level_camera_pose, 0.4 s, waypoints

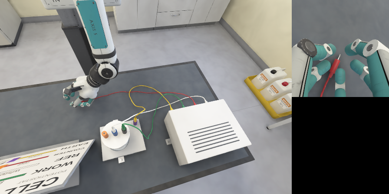R -287 541 297, -70 69 -17, -2 22 97, 34, tips 0 -25 147, 24 -8 147, 15 20 147, -15 20 147, -24 -8 146. Base. Camera 1444, 6 86 51, 100 -6 0
R428635324430569483498522597034t500500500i500500500m500500500r500500500l500500500 B500500500

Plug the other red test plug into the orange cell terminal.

R428640327431570483499522597033r501500500
